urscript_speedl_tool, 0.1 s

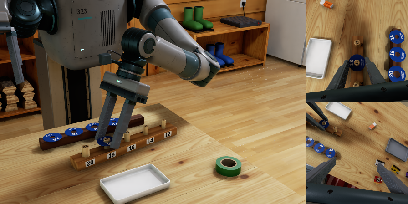R -377 330 870, 22 90 -37, -64 -15 -75, 128. L -112 487 878, -31 90 -32, -73 0 69, 49. Camera 534, 0 40 92, 100 -1 0

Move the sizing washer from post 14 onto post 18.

speedl(in_tool([0.000, 0.000, 0.000, 0.00, 0.00, 0.00]), a=5) # right
rq_move(0) # right
speedl(in_tool([-0.022, -0.001, 0.042, 0.00, 0.00, 0.00]), a=5) # left
rq_move(178) # left
